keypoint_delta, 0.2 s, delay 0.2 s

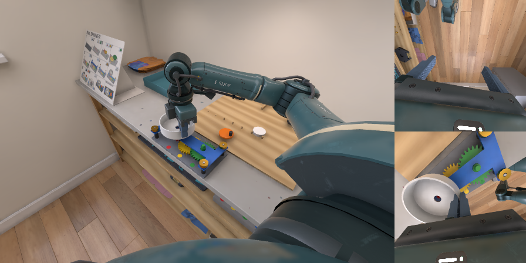R -44 360 397, 1 100 0, 42 0 -91, 2. L -370 304 -31, 0 100 0, -81 0 -59, 110. Base. Head -36 42. Camera 455, 0 67 75, 100 0 0

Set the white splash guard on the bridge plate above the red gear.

R501502500502501496498501504 L500500500 B500500500
